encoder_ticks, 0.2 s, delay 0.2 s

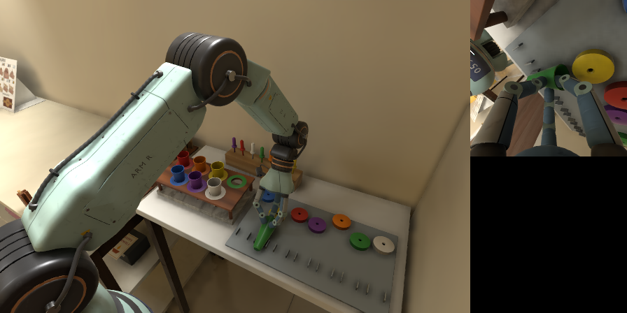R joints 4 47 85 -7 70 50, 427 -65 48, -50 -9 -86, 58 -78 -25, 10, tips 0 -11 147, 11 6 147, -13 9 148. Torso joints 275. Base. Camera 11 -340 644, 59 55 -60, 65 -76 -5
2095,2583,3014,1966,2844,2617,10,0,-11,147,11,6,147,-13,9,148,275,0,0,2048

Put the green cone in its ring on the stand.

2096,2558,3034,1967,2848,2615,0,0,0,141,-4,-2,138,3,-3,138,275,0,0,2048
